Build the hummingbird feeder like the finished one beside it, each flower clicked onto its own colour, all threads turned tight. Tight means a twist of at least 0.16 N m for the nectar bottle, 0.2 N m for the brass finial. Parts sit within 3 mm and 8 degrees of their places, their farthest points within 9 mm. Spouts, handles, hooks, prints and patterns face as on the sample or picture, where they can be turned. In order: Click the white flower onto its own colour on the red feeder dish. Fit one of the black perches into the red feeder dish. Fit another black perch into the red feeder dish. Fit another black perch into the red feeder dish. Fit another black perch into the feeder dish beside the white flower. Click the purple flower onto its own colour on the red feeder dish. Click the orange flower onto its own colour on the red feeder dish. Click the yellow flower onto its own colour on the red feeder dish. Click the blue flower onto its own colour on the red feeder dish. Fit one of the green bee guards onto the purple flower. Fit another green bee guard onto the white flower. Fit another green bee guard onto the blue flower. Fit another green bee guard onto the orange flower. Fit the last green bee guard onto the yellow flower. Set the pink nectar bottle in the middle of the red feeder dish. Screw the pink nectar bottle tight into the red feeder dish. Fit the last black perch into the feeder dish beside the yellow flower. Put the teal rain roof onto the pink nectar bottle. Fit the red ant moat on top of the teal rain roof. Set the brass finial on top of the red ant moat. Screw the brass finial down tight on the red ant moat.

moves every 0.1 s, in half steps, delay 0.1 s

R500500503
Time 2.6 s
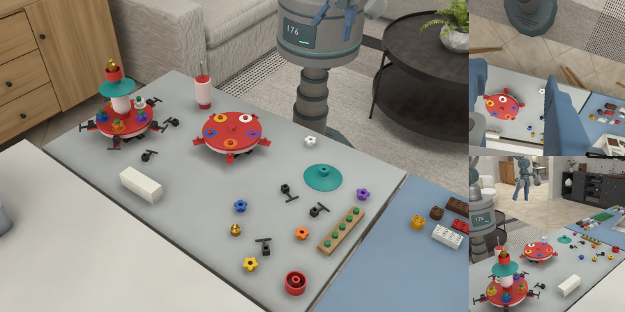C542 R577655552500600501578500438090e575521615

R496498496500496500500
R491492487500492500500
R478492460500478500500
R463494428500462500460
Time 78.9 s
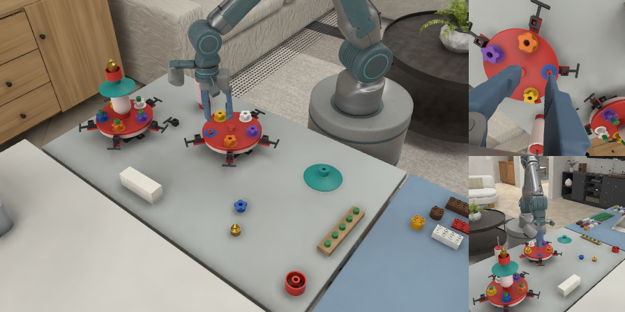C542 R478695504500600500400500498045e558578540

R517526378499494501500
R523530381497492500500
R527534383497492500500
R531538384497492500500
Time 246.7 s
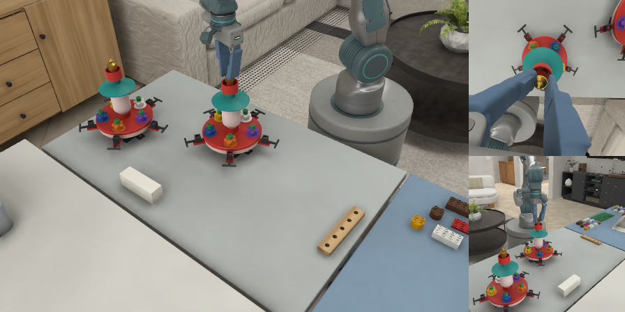C542 R491662514501600498442502581021e581570549

hold
R503502500501492501500
R497510500501462501500
R493516498501428501500
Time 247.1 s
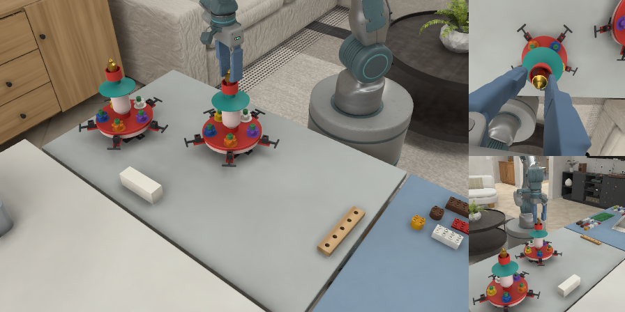C542 R491662514501600499440501580036e581570549

R492512494501400501500
R495502488500388500500
R501498486500384500500
R504500486499382501500
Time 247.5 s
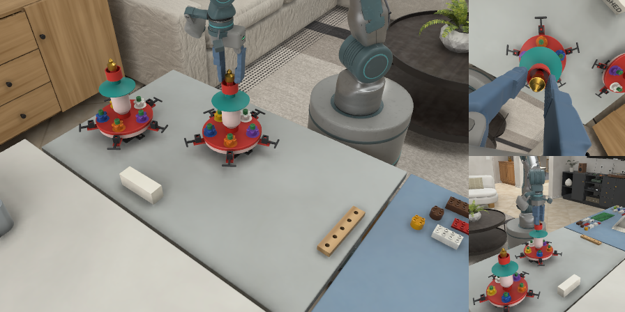C542 R489664512501600500403501525036e578571548

R507500486499382501500
R511500488500382500500
R512500489500382500500
R515500492499382501500
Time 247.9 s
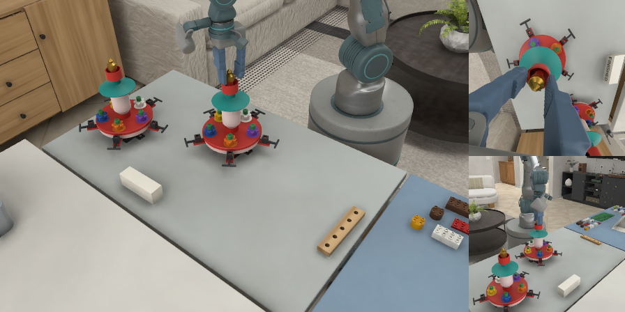C542 R490664509500600500419501442036e578571547

R517500495499382501500
R520500498500382500500
R518500503500382500500
R518502505500384500500
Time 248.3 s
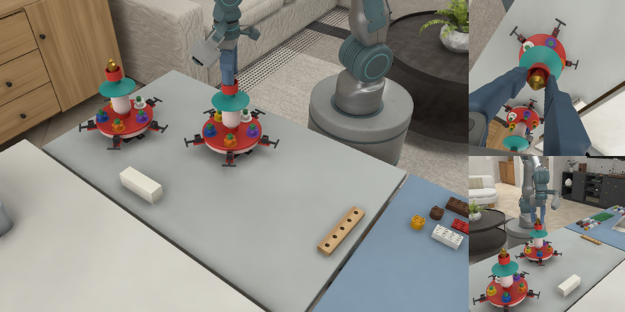C542 R493664508500600500493500400036e581570548

R518500508500384500500
R515500511500386500500
R511500512501396499500
R508502512501408499500
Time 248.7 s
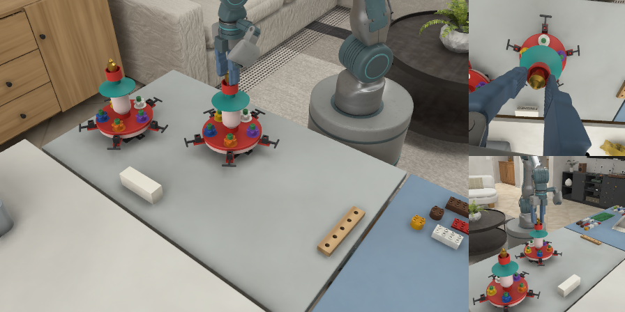C542 R496664509500600499571500429036e584569549

R504500510500424500500
R501500510500444500465
R499500508500470500500
hold
